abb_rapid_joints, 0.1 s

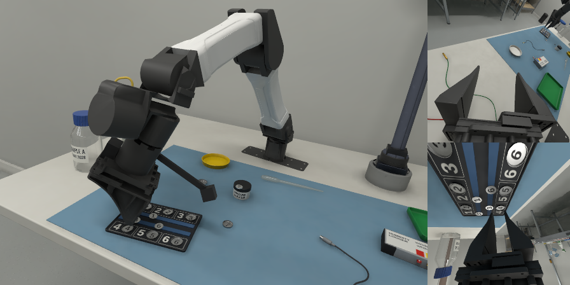R joints -7 39 73 48 110 43, 542 -392 30, 28 -38 -89, 81 59 0, 23. L joints -57 8 135 60 27 76, 312 372 105, 65 -64 -41, -62 -76 19, 75. Camera 801 -92 332, -80 -46 -37, -53 85 8
T_ROB_R: MoveAbsJ [-7.4,39.3,72.8,48.0,109.7,42.8], vmax, fine, tool0;
T_ROB_R: g_MoveTo 22.6;
T_ROB_L: MoveAbsJ [-56.9,8.3,135.0,60.3,26.6,75.7], vmax, fine, tool0;
T_ROB_L: g_MoveTo 75.0;

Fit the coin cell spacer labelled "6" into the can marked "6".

T_ROB_R: MoveAbsJ [-6.4,35.0,78.6,44.5,107.8,38.8], vmax, fine, tool0;
